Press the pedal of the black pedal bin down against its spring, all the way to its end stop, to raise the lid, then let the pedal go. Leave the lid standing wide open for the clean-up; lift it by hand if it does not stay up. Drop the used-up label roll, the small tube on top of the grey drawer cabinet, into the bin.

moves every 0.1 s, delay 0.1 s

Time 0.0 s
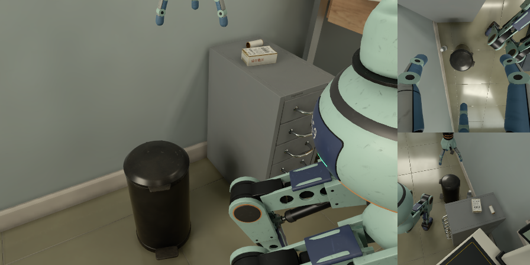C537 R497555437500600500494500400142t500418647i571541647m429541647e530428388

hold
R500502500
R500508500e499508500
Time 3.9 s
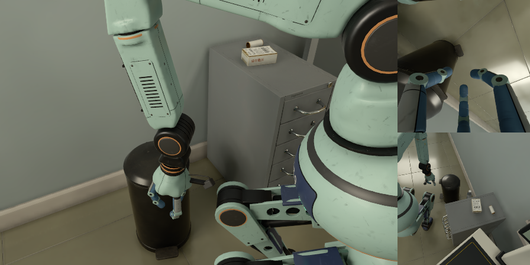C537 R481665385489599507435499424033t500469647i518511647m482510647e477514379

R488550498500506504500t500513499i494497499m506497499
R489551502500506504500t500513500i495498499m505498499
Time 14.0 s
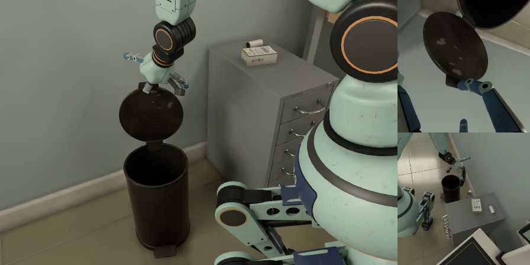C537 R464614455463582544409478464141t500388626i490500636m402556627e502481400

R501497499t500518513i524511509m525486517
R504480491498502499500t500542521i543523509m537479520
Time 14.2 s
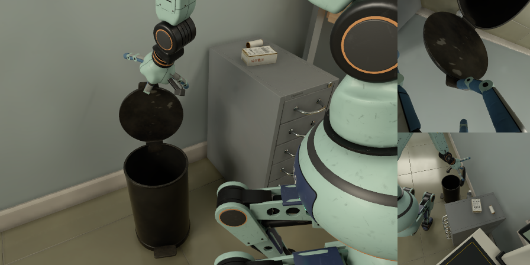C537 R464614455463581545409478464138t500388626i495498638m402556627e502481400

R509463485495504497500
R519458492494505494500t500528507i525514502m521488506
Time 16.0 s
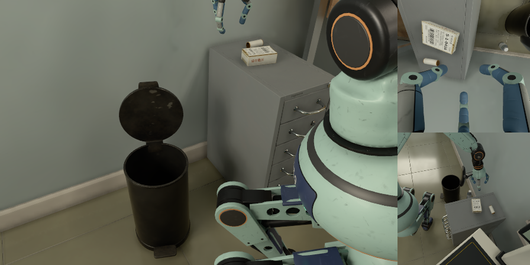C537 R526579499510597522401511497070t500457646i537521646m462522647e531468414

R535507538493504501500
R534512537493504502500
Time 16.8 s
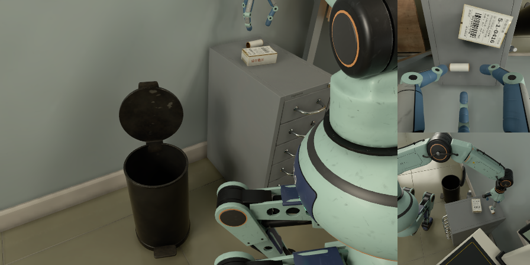C537 R551590525504600500400504506070t500457646i537521646m463522647e548497443

hold
R500499500
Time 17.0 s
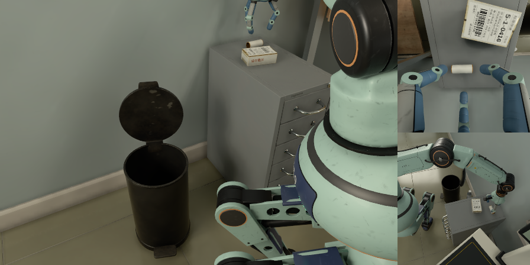C537 R553593526503600499400503507070t500457646i537521646m463522647e550501445

R500500500500500500500
hold
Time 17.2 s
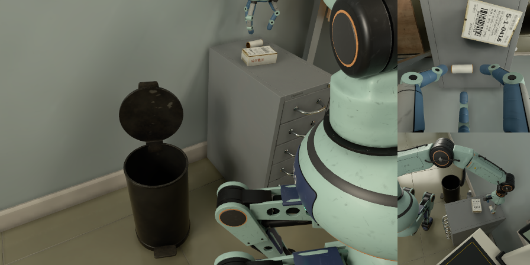C537 R552593526503600499400503507070t500457646i537521646m463522647e550500445

R500500500
R500502500t500505500i496498500m504497500
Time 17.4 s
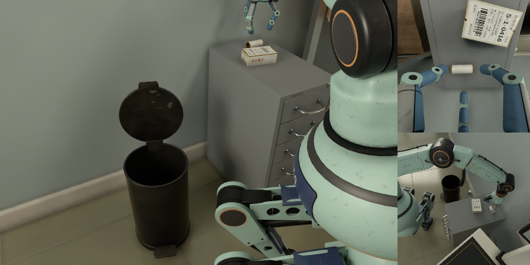C537 R552593526503600499400503507070t500457646i537521646m463522647e550501445

R502515501500499500500
R503529501499499499500t500503500m504498499
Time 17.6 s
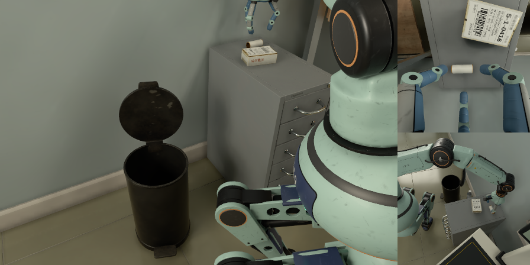C537 R553593526503600499400503507069t500458646i537521646m463521647e550501445

R502530501499499499500t500511498i486492497m515492496
R501523501t500504499i495497499m506497499
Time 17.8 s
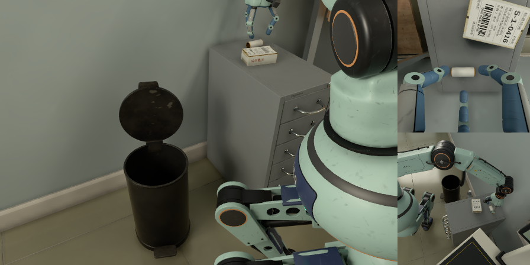C537 R553599526503600498400503506062t500461646i534520646m466519647e550505447

R501518500500499500500t500499501i502501501m498501501
R501516500
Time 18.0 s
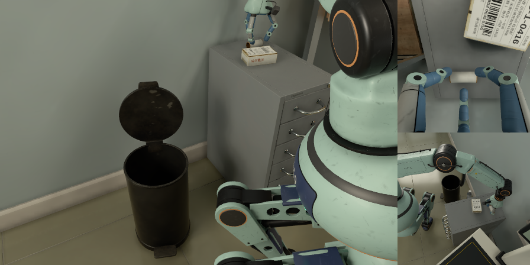C537 R554604527504600498400504505047t500467645i527515645m474515645e550508448

R500509500t500496501
hold
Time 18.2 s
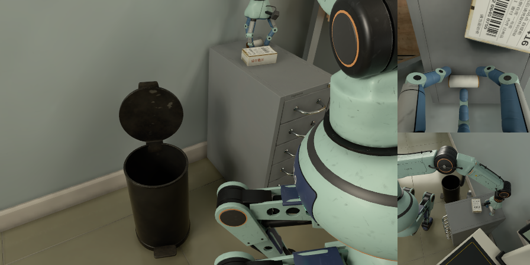C537 R554608527504600498400504505056t500463647i532518647m469518646e551510448

hold
hold
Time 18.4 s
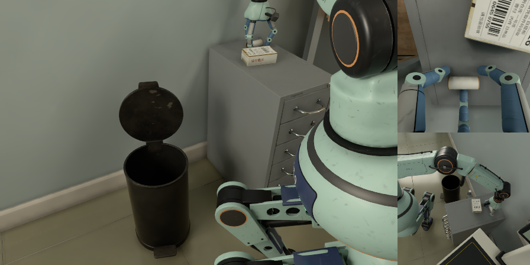C537 R554608527504600498400504505060t500462647i533519647m468519647e551510449

Rt500507500i494497500m505497500
Rt500512500i489494500m511494500
Rt500513500i489494500m511494500
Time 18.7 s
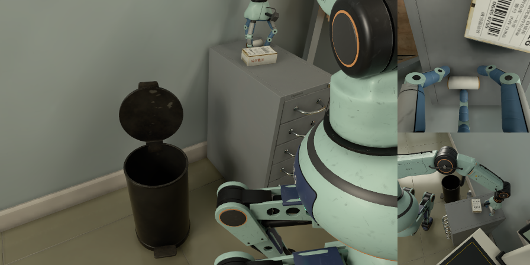C537 R554608527504600498400504505058t500463647i532518647m468518647e551510449

Rt500513500i489493500m511494500
Rt500503499i496498499m504498499
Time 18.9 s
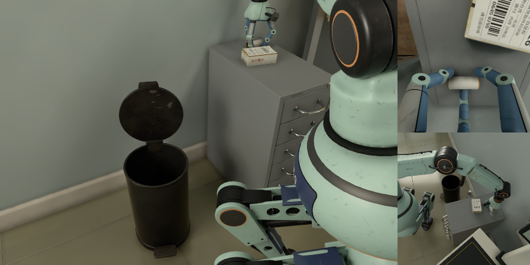C537 R554608527504600498400504505041t500472647i525514647m476514647e551510448

Rt500505498i493496497m507496497
Rt500505497i492497496m509494495
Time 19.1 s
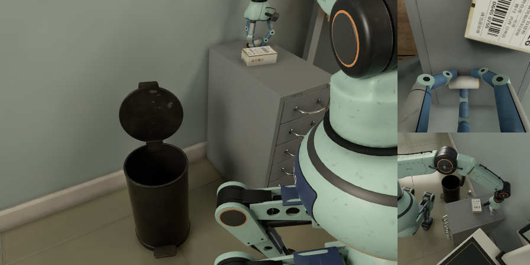C537 R554608527504600498400504505033t500477647i521512647m478513648e551510448

Rt500507498i492497497m510494496
hold
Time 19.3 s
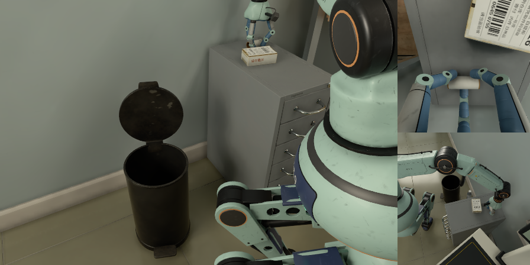C537 R554608527504600498400504505030t500477646i519510646m479513646e551510448

Ri495500499
Ri496501499m508493496
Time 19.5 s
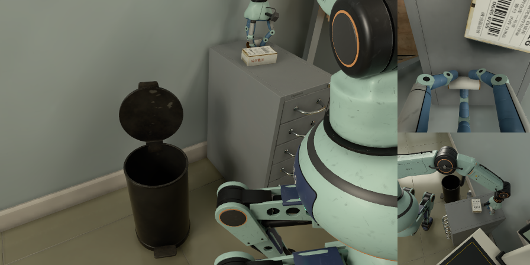C537 R554608527504600498400504505027t500479646i517508645m479513646e551510448

R500498500i496502499
R499485499501498498500
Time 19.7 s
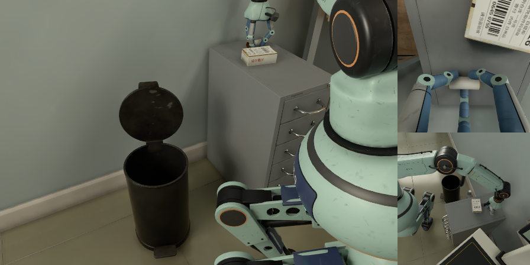C537 R554608527504600498400504505027t500479646i517508645m479513646e551510448

R499470498501496497500
R496464492501494496500i495498498m509494496
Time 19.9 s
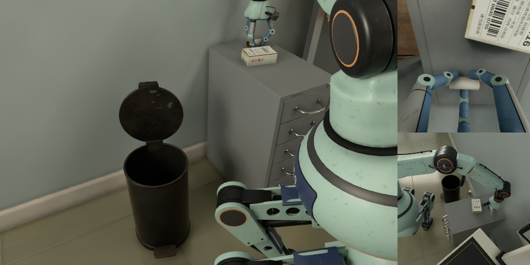C537 R554606527505600498400505504027t500479646i517509645m479513646e550508448

R496468489501494495500
R496481492501496496500
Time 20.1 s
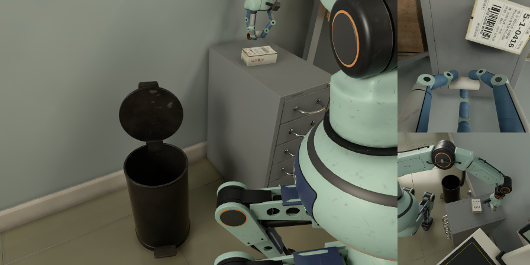C537 R553598525507600500400507499027t500479646i517509645m479513646e548502445

R499493496
hold
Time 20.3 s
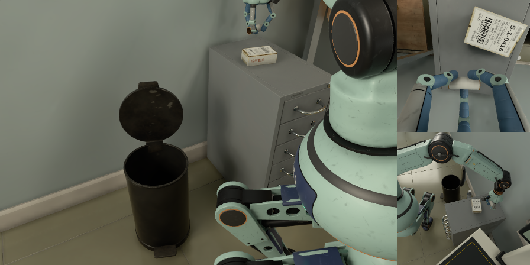C537 R552593523511599501401511496026t500479646i517507645m480513646e546497443

hold
R489490483500495497500i495501499m508493497
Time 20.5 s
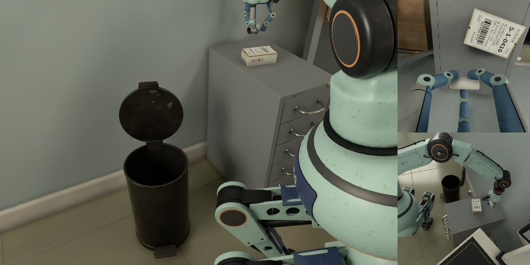C537 R552593523511599501401511496026t500479646i517507645m480513646e546496442

R478482465500489494500
R471484455500488494500
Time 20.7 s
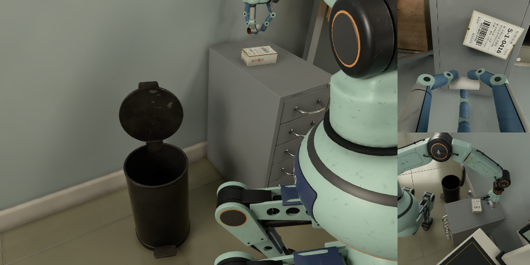C537 R551592520512599501401512493026t500479646i517507645m479513646e544493440

R471495454500489495500
R470503454500489497500
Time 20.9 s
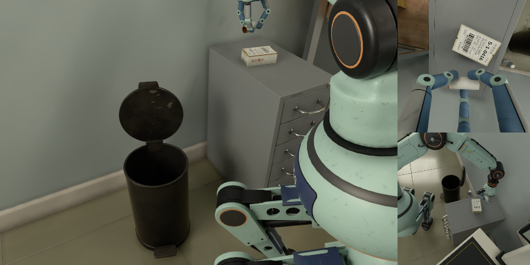C537 R545588511517599503403517484026t500479646i516508645m479513647e539484433

R469507455499489498500
R470511457499490499500
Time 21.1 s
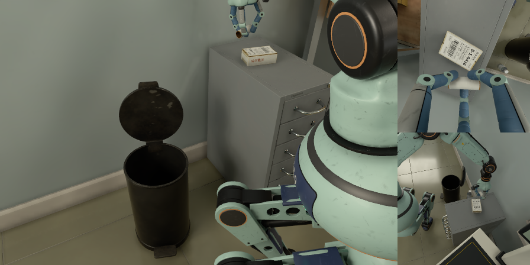C537 R538589501519598505405520476026t500479646i516508645m479513647e534478426

R471514457499491499500
R471516457500491500500
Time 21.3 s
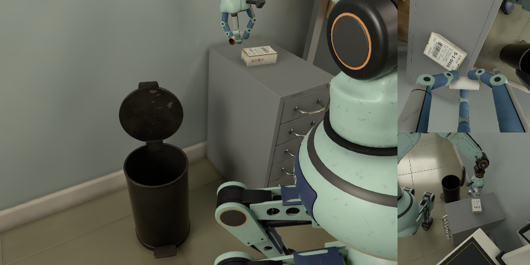C537 R532591492520598506407521469026t500479646i516508645m479513647e529475421

R471518458500491501500
R471520459499491501500
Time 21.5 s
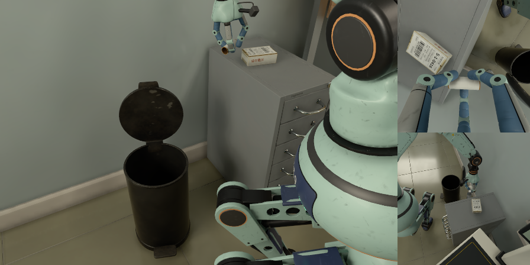C537 R525594482520598508410521462026t500479646i516508645m479513647e526473416

R471523459499491501500
R472523461499491502500
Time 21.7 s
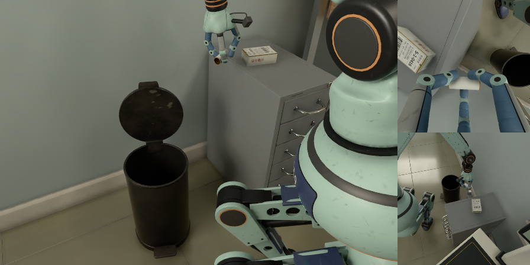C537 R519599473519598509413521456026t500479646i516508645m479513647e522472412

R472524461499491502500
R471526462499491502500
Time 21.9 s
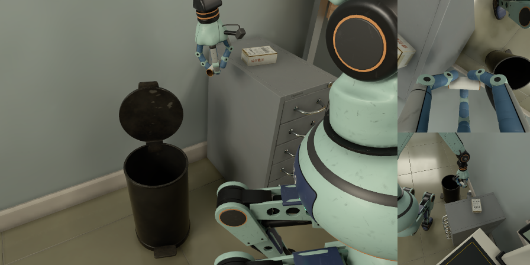C537 R513604465517598510416520450026t500479646i516508645m479513647e518472409

R470528464499492502500
R469530466498492502500
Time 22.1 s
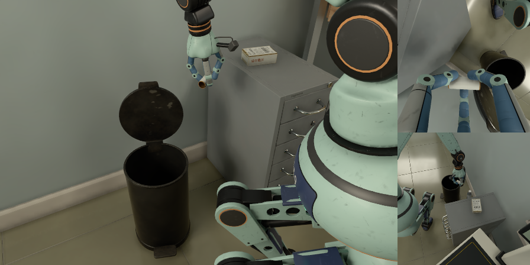C537 R506609456515598511419519445026t500479646i516508645m479513647e514474406

R469532468498491502500
R469533472498491502500
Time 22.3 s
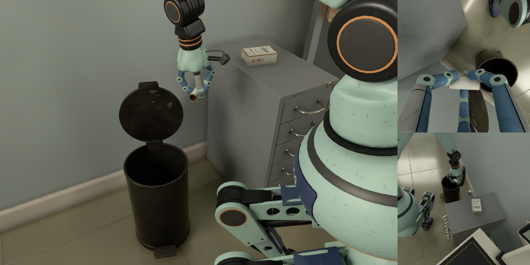C537 R500616449514598510422517440026t500479646i516508645m479513647e508477405

R468535475498492502500
R468537478498492502500
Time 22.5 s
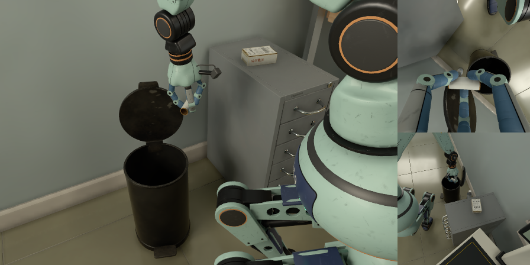C537 R493623442512599510426516434026t500479646i516508645m479513647e503482404

R469539480499492502500
R470542482499492502500
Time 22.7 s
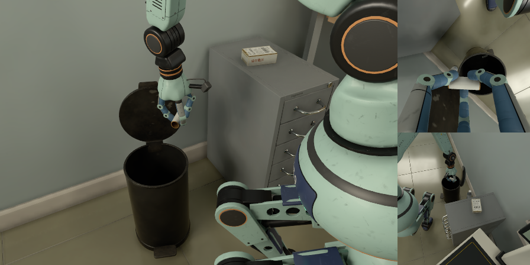C537 R486631437511599509430514430026t500479646i516508645m479513647e498489403

R472545484498492501500
R477546487498493501500
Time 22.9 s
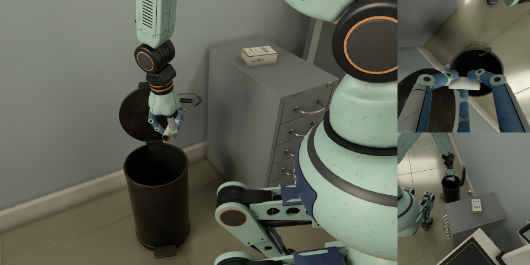C537 R479640433509599509434513426026t500479646i516508645m479513647e492497402

R480548489499493502500
R485547492500494502500
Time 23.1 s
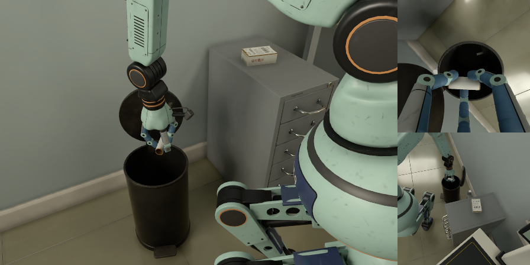C537 R474651430509599508439512422026t500479646i516508645m479513647e488507402

R490547494500494502500
R495541497500495502500
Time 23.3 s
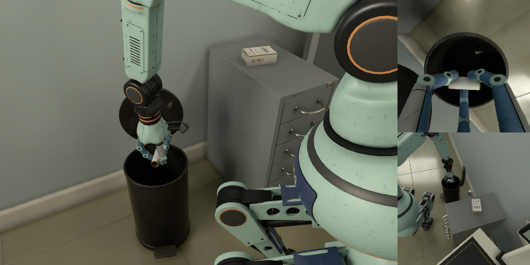C537 R470661428507599508442511419026t500479646i516508645m479513647e485516402

R498533499500496502500
R500519500
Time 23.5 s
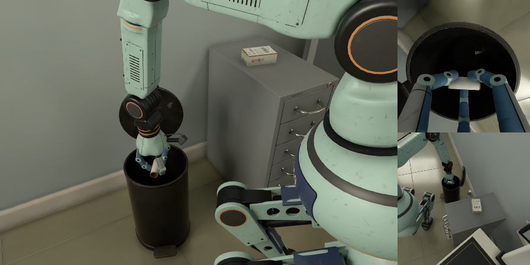C537 R469670428506599509446510417026t500479646i516508645m479513647e483525403

R500506500
R500500500
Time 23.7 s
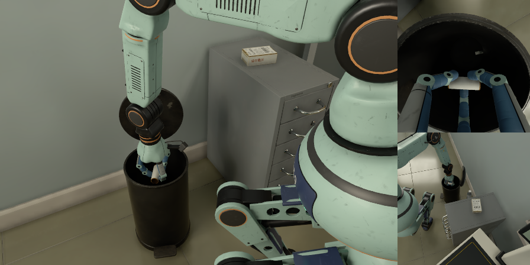C537 R469675428505600509447510416026t500479646i516508645m479513647e483530403

hold
Rt500503498i497500498m509494496
Rt500498500i502503500m503497498
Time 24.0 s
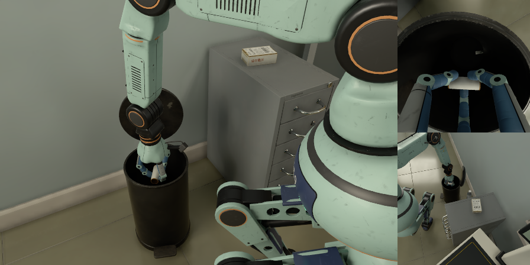C537 R469675428505600509447510416026t500479646i516508645m479513647e483530403

Rt500487501i512509502m493503500
Rt500481501i518513502m486507500
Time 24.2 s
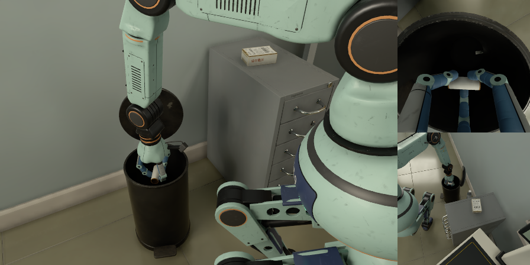C537 R469675428505600509447510416027t500479646i517508644m479513647e483530403

Rt500482501i518512502m485508500
Rt500490500i511507501m490506500
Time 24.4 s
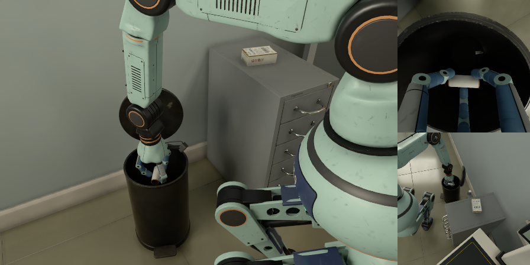C537 R469675428505600509447510416045t500468647i525514646m474515647e483530403

Ri505503500
Rm499501500
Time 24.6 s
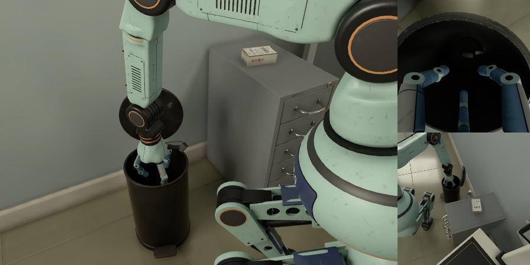C537 R469675428505600509447510416065t500459647i535520647m465520647e483530403

R500496500
R501477499
